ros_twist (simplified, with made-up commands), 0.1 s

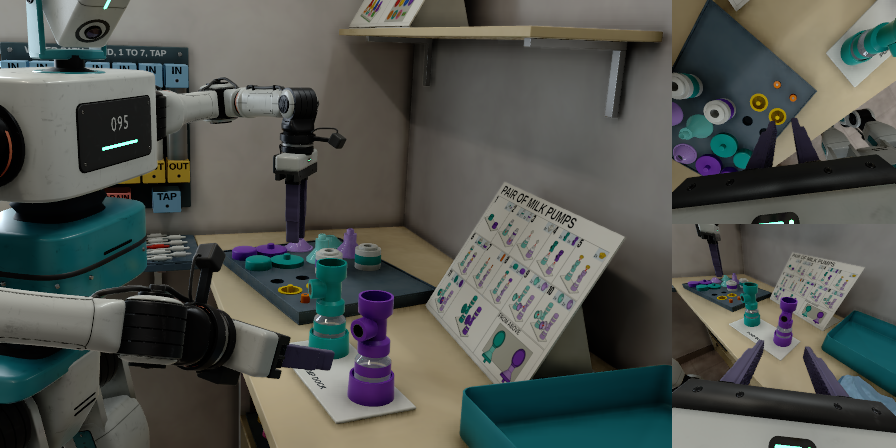R 476 -156 149, 31 86 -41, 94 -34 0, 73. L 313 368 152, 0 -1 -100, -1 -100 1, 28. Base. Camera 714 -959 529, -23 94 -25, 97 24 3

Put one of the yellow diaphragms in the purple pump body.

right_twist: {linear: {x: 0.000, y: 0.000, z: 0.000}, angular: {x: 0.00, y: 0.00, z: 0.00}}
right_gripper: {position: 0.073}
left_twist: {linear: {x: -0.032, y: 0.042, z: -0.217}, angular: {x: 0.01, y: -0.07, z: -0.17}}
left_gripper: {position: 0.028}
cmd_vel: {linear: {x: 0.000, y: 0.000}, angular: {z: 0.00}}
